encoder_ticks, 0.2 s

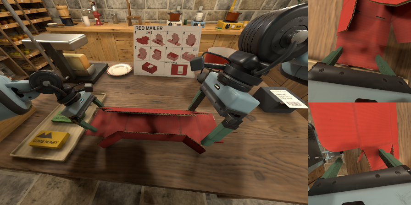R joints 143 47 -89 123 -58 80 -12, 382 -123 149, -14 31 -94, 99 -1 -15, 110. L joints 117 62 -85 109 -74 73 -50, 486 241 18, -3 -43 -90, -100 6 0, 99. Torso joints 308. Base. Head 0 46. Camera 223 -1 390, 69 0 -72, 0 -100 0
3670,2587,1038,3443,1384,2960,1909,110,3379,2758,1082,3289,1207,2883,1481,99,308,0,0,2048,2049,2573

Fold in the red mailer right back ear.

3691,2551,1057,3340,1390,3011,1878,110,3367,2756,1071,3289,1193,2870,1490,100,308,0,0,2048,2050,2574
